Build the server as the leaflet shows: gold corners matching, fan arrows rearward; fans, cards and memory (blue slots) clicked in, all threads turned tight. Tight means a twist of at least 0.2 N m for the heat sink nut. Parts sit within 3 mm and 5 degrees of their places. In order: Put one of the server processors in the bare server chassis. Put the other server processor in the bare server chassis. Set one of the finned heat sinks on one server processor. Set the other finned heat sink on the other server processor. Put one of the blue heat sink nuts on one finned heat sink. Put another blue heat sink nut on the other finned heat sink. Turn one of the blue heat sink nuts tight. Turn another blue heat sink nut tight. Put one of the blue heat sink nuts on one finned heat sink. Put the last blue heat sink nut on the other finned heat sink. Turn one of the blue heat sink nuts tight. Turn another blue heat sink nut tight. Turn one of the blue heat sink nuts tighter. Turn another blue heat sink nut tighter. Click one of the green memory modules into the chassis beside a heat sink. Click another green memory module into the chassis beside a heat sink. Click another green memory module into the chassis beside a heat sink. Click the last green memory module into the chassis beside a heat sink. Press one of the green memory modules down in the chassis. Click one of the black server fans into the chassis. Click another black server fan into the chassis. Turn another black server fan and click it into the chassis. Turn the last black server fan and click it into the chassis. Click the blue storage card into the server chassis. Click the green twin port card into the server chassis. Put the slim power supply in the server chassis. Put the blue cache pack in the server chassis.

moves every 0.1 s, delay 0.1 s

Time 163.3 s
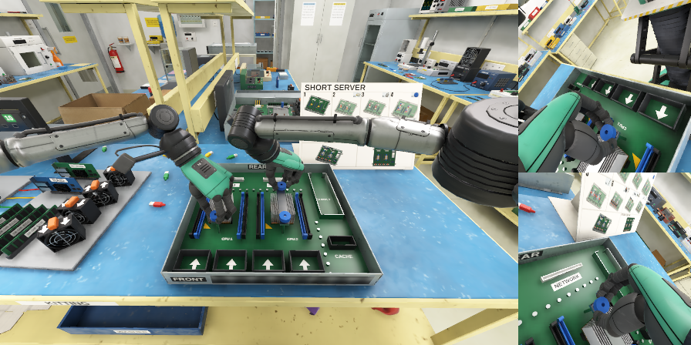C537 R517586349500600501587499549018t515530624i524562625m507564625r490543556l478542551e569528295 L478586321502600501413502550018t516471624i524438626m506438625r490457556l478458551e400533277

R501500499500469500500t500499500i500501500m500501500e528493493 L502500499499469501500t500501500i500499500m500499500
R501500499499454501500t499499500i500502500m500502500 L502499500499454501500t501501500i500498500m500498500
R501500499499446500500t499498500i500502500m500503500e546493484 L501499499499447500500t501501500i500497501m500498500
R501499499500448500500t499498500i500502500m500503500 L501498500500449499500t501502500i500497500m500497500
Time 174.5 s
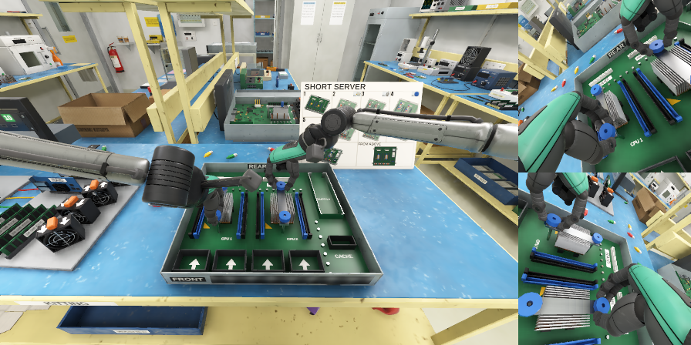C537 R517586348501600501414500552018t514529625i524561625m506563626r490541556l478542551e600528282 L478586320501600500499500400018t516469624i524436625m505436625r490459557l478459551e402507271

R500499501500540500500e495481499 L501496502502540499500
R500499501500539500500 L502496502502538499500
R501499501501539499500 L502497502501538499500
R501500501501539499500 L502497502501537499500e489519495
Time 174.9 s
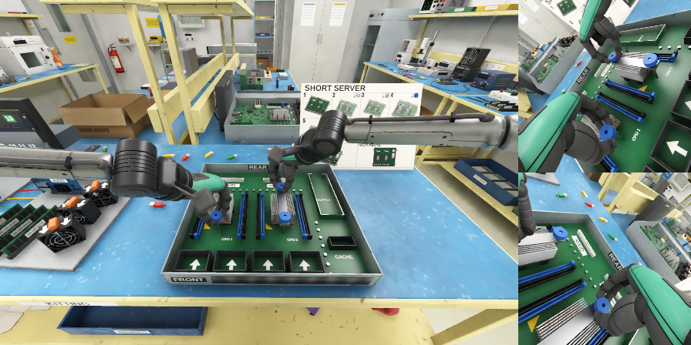C537 R517586348500600501455499589018t514530624i524561625m506564626r490543556l478542551e600520281 L478586321501600500445501416018t515471624i524438625m505437625r490458556l478458551e393511263

R501500501500538499500 L502497501501537499500t501480494i499506498m500506497r500499500e489531500
R501500500500538499500t504520493m499488495 L502497500501537500500
R501500500500540499500 L502498500501539500500e498538508
R502501500500546499500 L502499500501545500500e504543516
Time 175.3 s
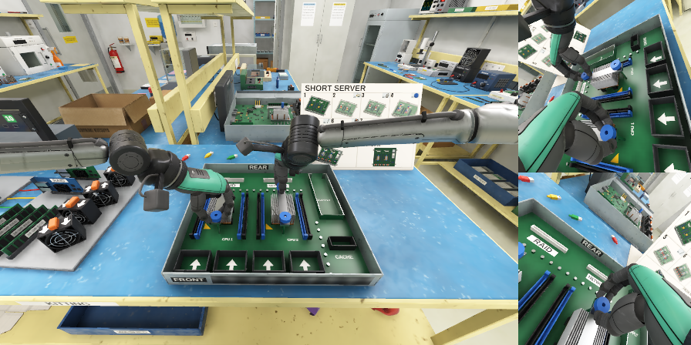C537 R517586348499600501507499600018t514531624i524562625m506564626r490543556l478542551e592517285 L478586321500600501410501456018t516472624i524438625m505438624r490457556l478458551e389521262

R501501500499552499500 L501499499500551500500t500479493m501504498
R501501501499556498500t501519494i498492497 L501500499500556500500
R501501501499556498500e451510514 L501501500499556500500m500506498
R501501500500539498500 L501501499499539500500t499481494i498508498
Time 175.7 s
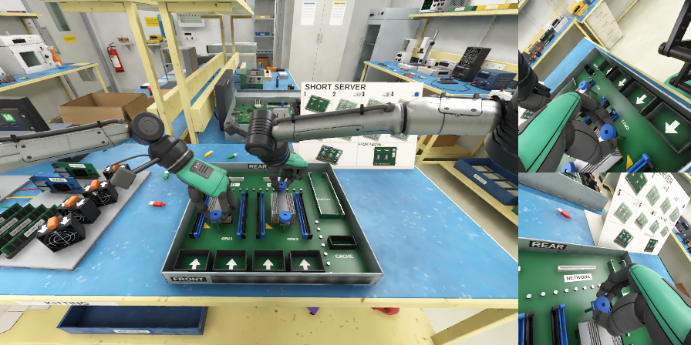C537 R517586348499600501572500569018t516531624i523562625m505563625r490543556l478542551e576518291 L478586320501600502404500527018t516470624i524437625m507437624r490457556l478458551e394533270

R501501500500517499500 L502501499499517500500
hold
hold
hold
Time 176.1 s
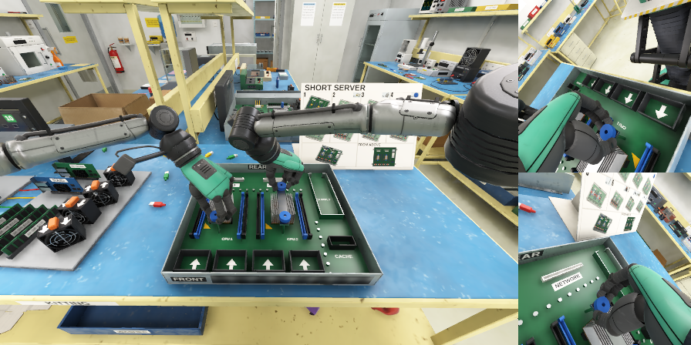C537 R517586349500600502587499549018t516530624i523562625m505563625r490543556l478542551e567520294 L478586321502600501413501549018t516470624i523437625m506437624r490457556l478458551e399535277

R501500499499488500500t500513496i500495499m500493497 L502500499499489500500t499488496i499505498m500504498
R501500498499475500500t500503500i500499500m500498500 L502500499499476500500t500497500i500501500m500501500
R501500498500459500500t500499500i500501500m500501500e534491489 L503499499499459501500t500501500i500499500m500499500e477494477
R501500499500448500500t499498500i499501500m500502500 L503498500499448501500t501501500i500498500m500499500
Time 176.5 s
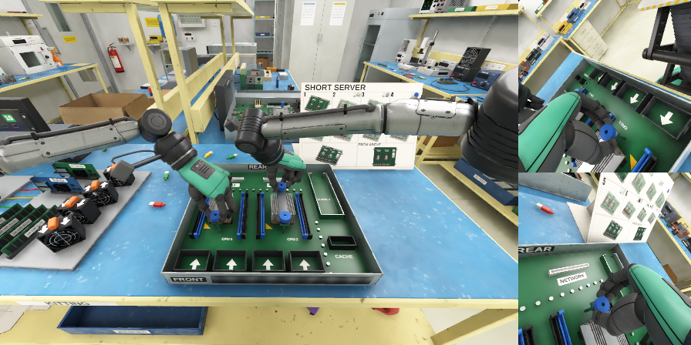C537 R517586348500600501573499568019t517530625i524564625m505564626r490543556l478542551e571519293 L478586321502600501404501529020t516472625i524437625m506436625r490457556l478458551e397535274

R501500499500446500500t499498500i500502500m500502500e545495484 L502498500499447499500t501501500i500498500m500498500e479486473
R501499500500451500500t499498500i500502500m500503500 L501498500499452498500t501501500i500498500m500497500
R500498500500454500500t499496500i500504500m500504500r500499502l500499501 L501498499499455499500t501502499i500497500m500497500
R499498501500455501500i500505500m501504500r500497503l501497503e531505485 L500499499499457500500i500497500
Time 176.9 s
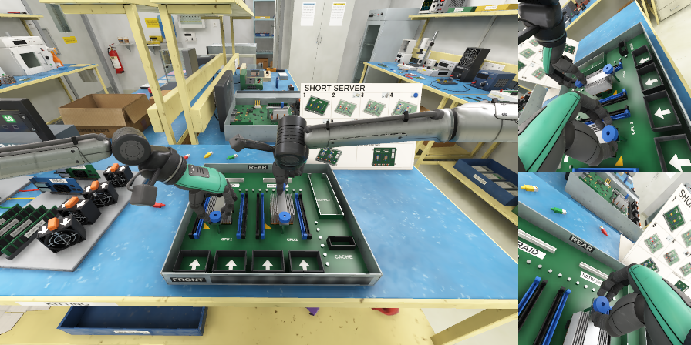C537 R517587348501600501510499599025t516527625i523566625m505567626r490543556l478542551e588517287 L478586321501600500409501458026t515475625i524434625m506434625r490457556l478458551e388530263

R499498502500456501500i500503500r500499505l501498505 L500500500499457500500t501501499
R500498502500457501500r500499503e519503489 L500500500499457500500t500501500i500498500m500499500r500500503l500502503
R499498501500457501500i500499500r500501505 L500500499499457500500t499500500m500498500r500501504l500501503
R499498501501457501500r500499505l500500502 L499500499500458500500r500502507l501502506
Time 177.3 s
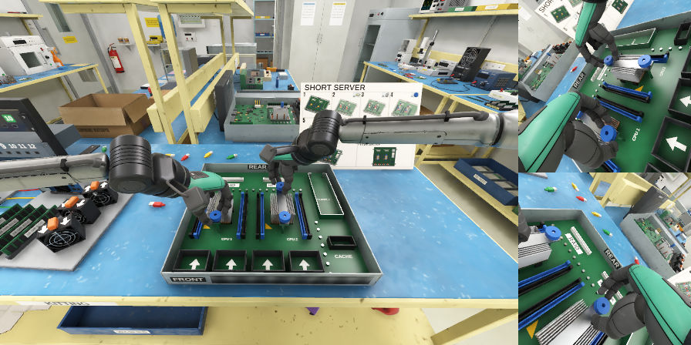C537 R516586349501600500450500587032t516524625i523570625m506570626r490541561l479539556e598519282 L478585321502600500450501413029t516476624i524431625m506432624r490457557l478459552e388527262

R499498500501458501500r500499505 L499501499500458501500m500499500l500501503
R500499499500458501500l500500502e501531505 L500501500499458501500m500499501r500500503l501502504
R501499499500458500500 L501500499499458501500t500500501r500500502l501501503
R501500499500453500500l500500502 L500501499499453501500r500500502
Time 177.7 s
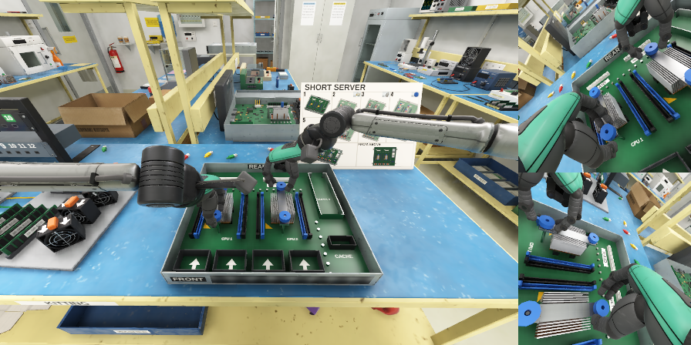C537 R516586348501600501410500544031t515524625i523569625m506570626r490540566l478539558e600527282 L478586321502600501508501400030t515476624i524431625m506430625r490459563l478461557e395525271

R501500499500447500500 L500501499498447500500e543498533
R500500499500442501500 L500501499498443500500r500501501l500500501e547492530
R501500499500440501500 L500501500498441501500r500501501e554475524
R501501500500441500500 L500500500498441501500e554462515
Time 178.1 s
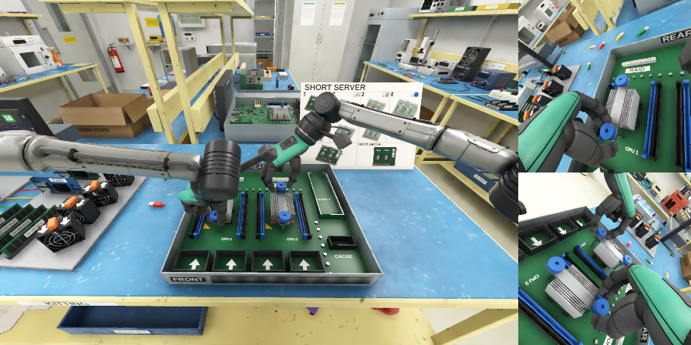C537 R516586348500600501405500470031t515524625i523569625m506570626r490540566l478539559e590537289 L478586320503600501574499432030t515476625i524431625m506430625r490459565l479461559e411524283

R501501502500444499500 L499499500498443501500e550461507
R501500502500454499500 L499499500499453501500e541467501
R500500500501474499500 L500499500499474500500
hold
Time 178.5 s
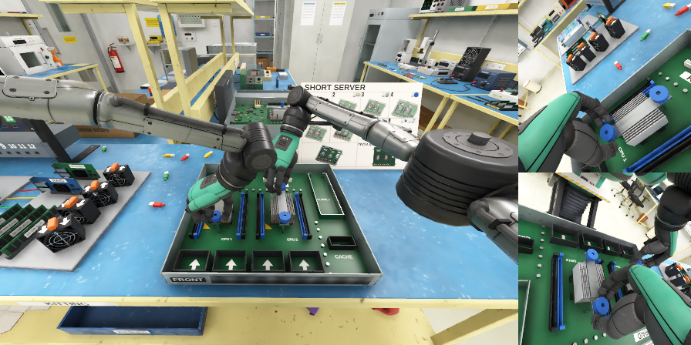C537 R517587348499600500447500415031t515524625i523569625m506570626r490540566l478539559e562537295 L477587321501600502600499498030t515476625i524431625m506430625r490460566l479461559e430509287

L501500499499499500500
hold
R500499501500500499500 L500500500
hold
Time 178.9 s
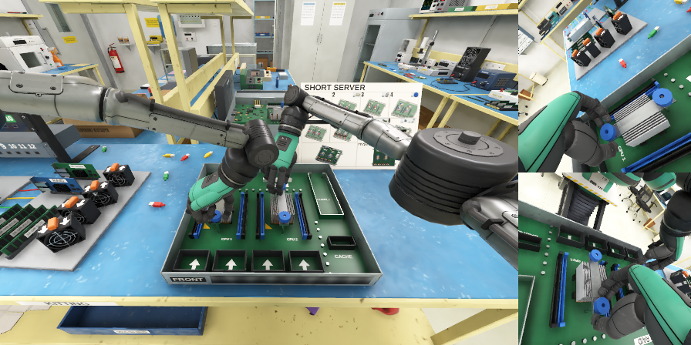C537 R517587348500600501450501414031t515524625i523569625m506570626r490540566l478539559e560537296 L477586321501600501600499500030t515476625i524431625m506430625r490460566l479461559e432508287

hold
hold
hold
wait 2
R501499499
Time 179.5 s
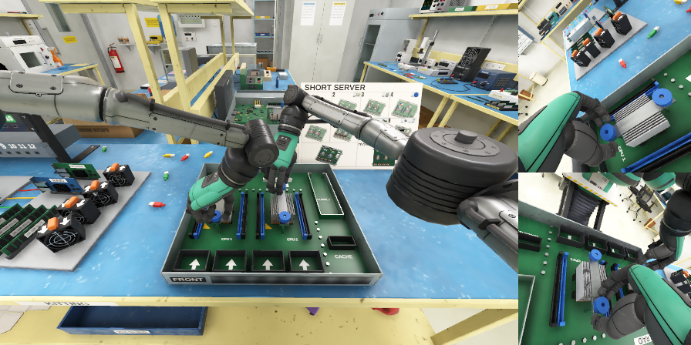C537 R517587348500600501450501414031t515524625i523569625m506570626r490540566l478539559e559537296 L478586321501600501600499500030t515476625i524431625m506430625r490460566l479461559e432508287

hold
hold
hold
R499500500t500506499i500496500m500495499 Lt500494500i500503501m500505500
R498500500500502500500m500494499 L499499500500502500500i500504501
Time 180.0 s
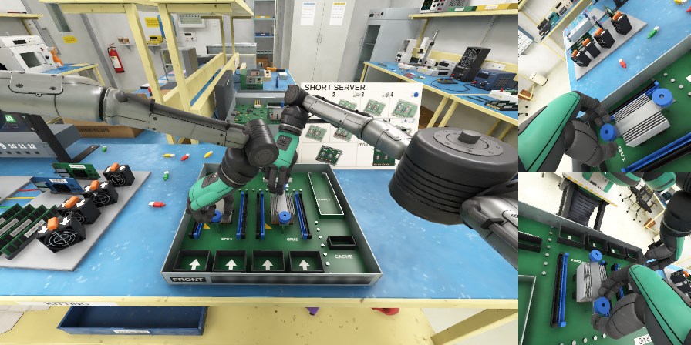C537 R517587348500600501450501414031t515524625i523569625m506570626r490540566l478539559e559537296 L477586321501600501600499500030t515476625i524431625m506430625r490460566l479461559e432508287

R498500499500514500500i500495500m500494500 L500499499500513500500t500494500i500505500m500505500
R499499498500528500500t499499500i500495500m500495500 L500499499501528500500t500499500i500506500m500505500
R500498498500543500500t499500500i500498500m500499500e561501490 L501499498501543500500t500495498i500503499m500501499e481488489
R499498498500553500500t501506499i500499499m500499499r500500499 L500499498501553500500t500488496i499505498m500504498r500499498l500499498
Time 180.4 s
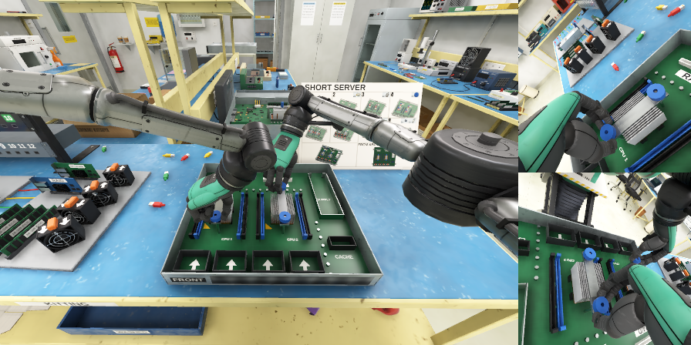C537 R517587348501600501434502425022t515527624i523564625m506564626r490540566l478539559e567538295 L478586320502600501598499481021t516472625i524436626m506435626r490460566l479461559e429507286

R499498498500559501500t501514496i499496498m500495497r500500497l501500498e565495477 L500499498501559500500t500480494i499508497m500507497r500500497l501500497e463491480
R499498499501560501500t502520494i499492497m500491496 L500498498501559500500t500480494i499510497m500509497
R498498499501556501500m500492497r500500497l501501497 L500498498501555500500r500500497l501500497e454500474
R497499500501551501500t504518495i499491498m499492497r500500497e529476481 L499498499501551500500i498511497m500510496r500500497
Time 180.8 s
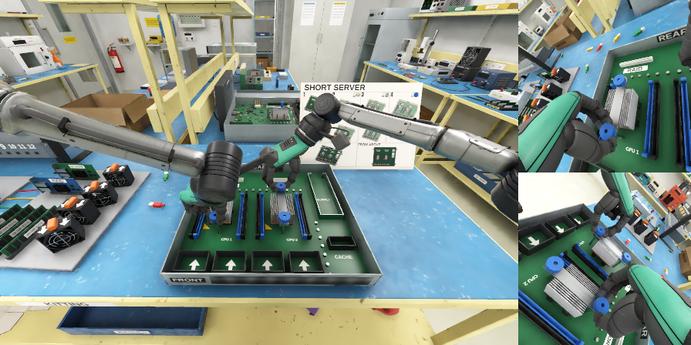C537 R517587348502600501400502494019t514529624i523563625m506563625r490540564l479539558e592536287 L478587320501600500555499417018t517469624i524436625m506436625r490460563l479461557e415504278

R498499500500548501500t504519495r500500497l501500498 L500497500501548499500l500500498e457518474
R499499500500545501500i499493498r500500497l500500498 L500497501501544499500r500500497l500500498
R499499500501543501500t504519494r500500497l500500498 L500497502501542499500
R500499500501541500500e496483499 L501496502501540499500r500499497l500499498
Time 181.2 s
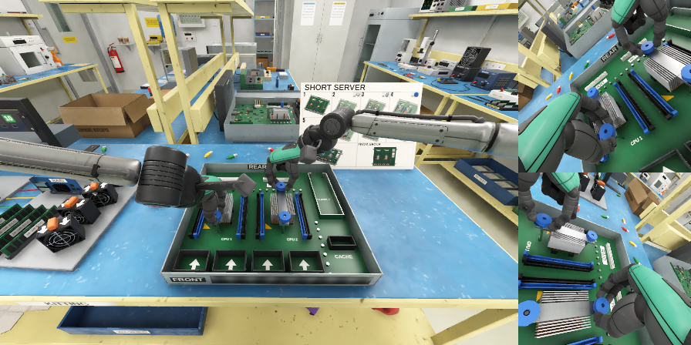C537 R517586349501600500419501559019t513528624i524562625m505562624r490540561l479540555e601525281 L478586320501600500490500401018t516469624i524437626m506436625r491460560l479461554e398509268

R500499500501540500500r500501497l500501498 L501496502502539499500
R500500500501539500500 L502497502502539499500
R500500500501539500500 L502497502501538499500t501479493i499508497m500508496r499499499l500499499e490516495
R500500500500538500500i498491497r499501499l500501498 L502497501501537499500e491527500
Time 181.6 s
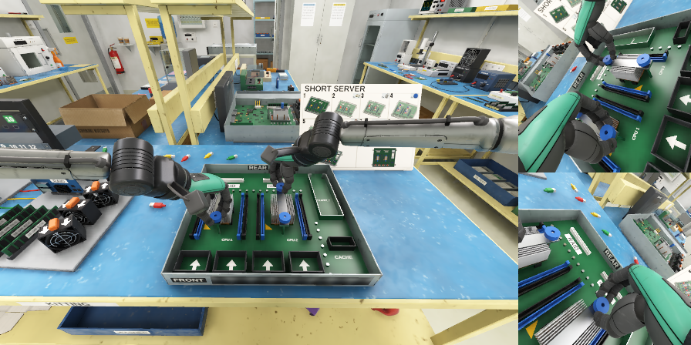C537 R517587349500600501464499593018t514529624i524563625m505562624r490541558l479541553e598520282 L478587321501600500438501422018t516471625i523438625m506437625r491459558l479460552e391514262

R500500500500538499500e486497508 L501497501501537499500e493536504
R500500499500540499500e469496515 L501498500501540500500t501479493i499506498m499506497r500499499l500499499e499539510
R500501499500547499500t504517495r500502499 L502499499501546500500e508535518
R500501500500553499500 L502499499500552500500
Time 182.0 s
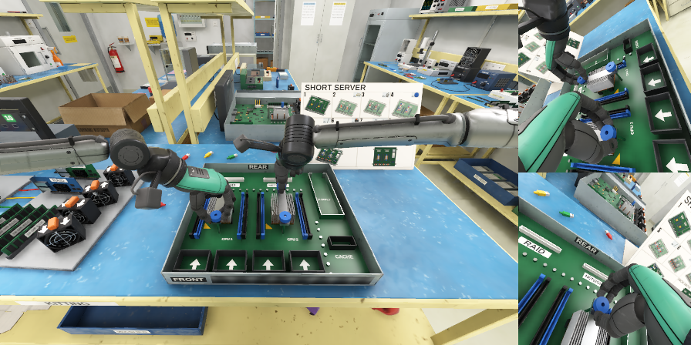C537 R517586348499600501517499598018t514530624i524563625m505563625r490541557l478542551e589519287 L478586321501600501406501465018t517471625i524439625m506438624r490458557l478459552e389526263

R501501501500557499500e449506517 L501500500500557500500
R501501501500554499500 L501501500500555500500
R500501500500534499500 L501500500499535500500
R500501500499513499500 L501500499499514500500
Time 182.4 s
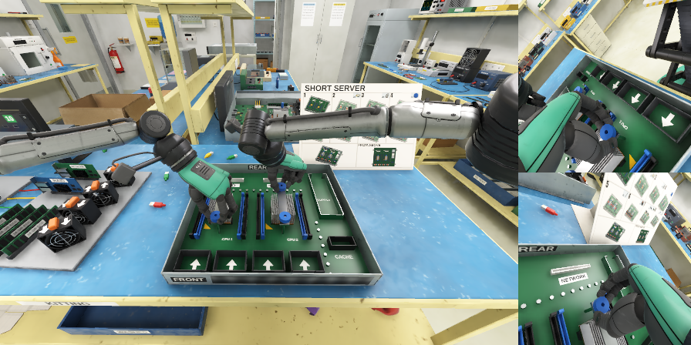C537 R517587349499600502580499559018t514529624i523563625m505562624r490543556l478542551e571520293 L478586321501600502408500539018t517470624i524438625m506437624r490458556l478458551e398534275

hold
Lt498480493i498509497m500508497r500499499
hold
R501501500500495500500t502510498i499494499m500496499 L502500499499495500500t499489497i499505499m500504499
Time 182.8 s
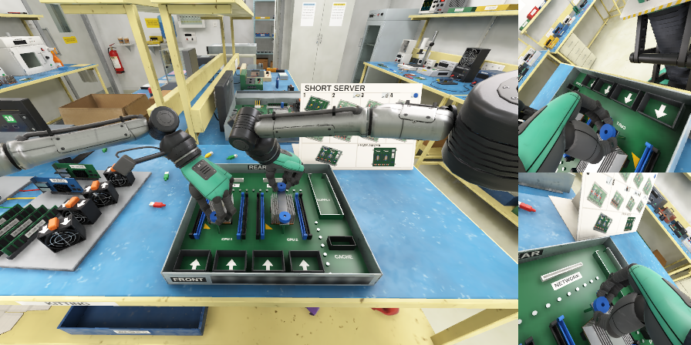C537 R517587349500600501587499550018t515530624i523563625m505562624r490543556l478542551e568522294 L477586321502600501413501550018t517470624i524437625m506437624r490458556l478458551e399535277

R500501499500484500500t500501500i500499500m500499500 L503499499499484500500t500499500i501500500m500501500r500501500
R500501499500470500500t500499500i500501500m500501500e525491493 L503499499499469501500t501501500i500499500m500499500
R500501499500454500500t499498500i500501500m500502500 L502499500499454501500t501501500i500498500m500498500
R500499499500446500500t499498500i500502500m500502500e545493485 L501498499499447500500t501501500i500497500m500497500e475489471
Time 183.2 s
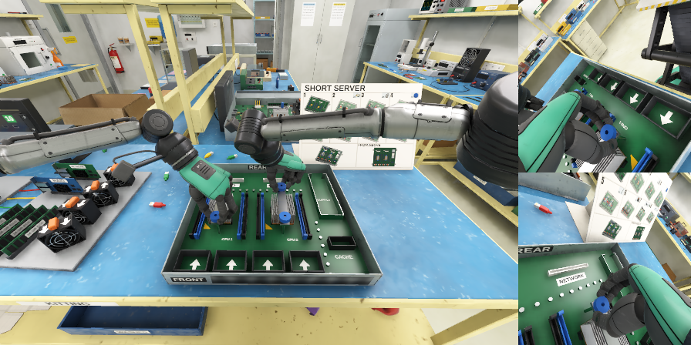C537 R517587348500600501574499567021t515529624i524565625m505563625r490543556l478542551e573520293 L478586321501600501404501529021t516473625i524437625m506436625r490458556l478458551e396534273

R500498499500448500500t499498500i500503500m500502500 L501498499499449499500i500497500m500497500
R500499500500453501500t500497500m500503500e538502484 L501498499499453498500t501503499i500496500m500497500
R500498502500456501500 L500498500499456499500
R500498502500457501500 L500499500499457500500
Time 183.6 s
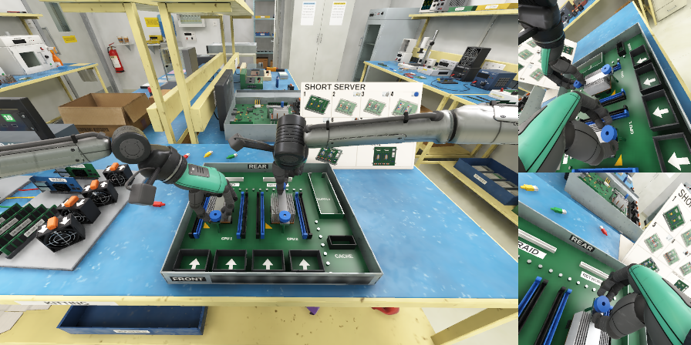C537 R517586348501600501511499599026t514526624i524567625m505566625r490543556l478542551e590518286 L478585321501600500409501459026t517475625i524433625m506433625r490458556l478458551e388529263

R500499501500457500500i500501500m501501500r500498504l500498504e521503488 L500500500499457500500t499501500r500501502l500501501
R500498501500457501500m501501500r500499503l500499503 L500500500500457500500m500499500r500501506l501502505
R499498501500458501500i500501500m501502500r500498507l501498506 L499500500500458500500t498500500i500499500l500501504
R499499501500458501500i500501500r500500504 L499500500499458500500r500501504l500501503
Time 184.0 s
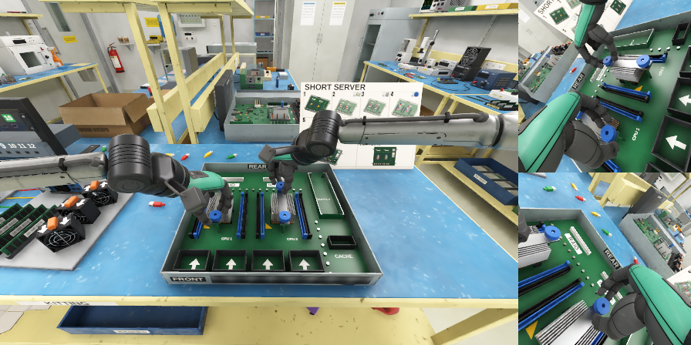C537 R516586348501600501451500587029t515524624i524568625m506568625r490542559l478540553e599520282 L478585321501600500449501414030t517477624i524431625m506432625r490459558l478459552e388527263

R499499500500458501500r500500504l500500503 L500501500499458500500r500500502l501502503
R500499499500458501500r500500502l500500502 L500501499499458501500r500500502l501502503
R501499498500457500500r500500502l500500502 L500501499499456501500r500500502e534491531
R501500499500451500500 L500500499499450501500r500500502l500500502
